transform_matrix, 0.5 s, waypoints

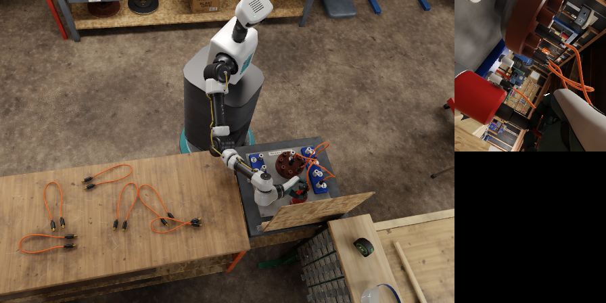R 672 -372 1025, 95 26 -18, -26 97 0, 1, tips 18 36 107, 18 59 108, 6 44 75, -10 40 66, -21 39 60. Base. Camera 547 -1067 2387, -18 42 -89, 82 56 10
matrix: -0.169 -0.261 0.950 0.672 -0.048 0.965 0.257 -0.372 -0.984 -0.002 -0.176 1.025; gripper: 0.001; thumb: 0.018 0.036 0.107; index: 0.018 0.059 0.108; middle: 0.006 0.044 0.075; ring: -0.010 0.040 0.066; little: -0.021 0.039 0.060
base: 0.000 0.000 0.000

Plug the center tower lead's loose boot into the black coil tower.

matrix: -0.181 -0.263 0.948 0.675 -0.049 0.965 0.258 -0.375 -0.982 0.000 -0.188 1.013; gripper: 0.000; thumb: 0.018 0.043 0.104; index: 0.019 0.055 0.105; middle: 0.006 0.044 0.074; ring: -0.010 0.041 0.066
